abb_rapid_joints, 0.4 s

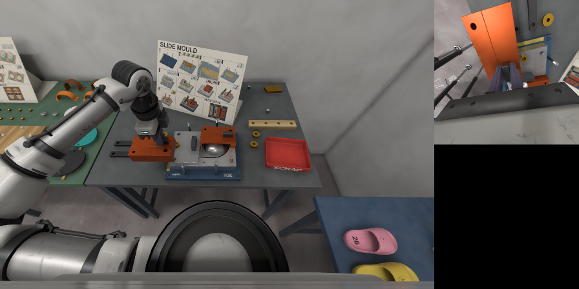R joints -91 92 79 125 -98 -97 56, 585 185 157, 1 0 -100, 100 -2 1, 16. Torso joints 646. Base. Head 0 54. Camera 243 0 608, 58 0 -81, 0 -100 0
MoveAbsJ [-90.6,92.2,79.1,124.5,-98.1,-97.2,56.3], vmax, fine, tool0;
g_MoveTo 15.7;
Set_torso [646.2];
Set_base [0.0,0.0,0.0];
Set_head [0.1,54.4];

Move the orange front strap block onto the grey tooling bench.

MoveAbsJ [-96.2,86.8,88.0,120.4,-87.9,-93.4,66.7], vmax, fine, tool0;
g_MoveTo 0.0;
Set_base [-0.1,0.2,0.0];
Set_head [-0.1,54.3];
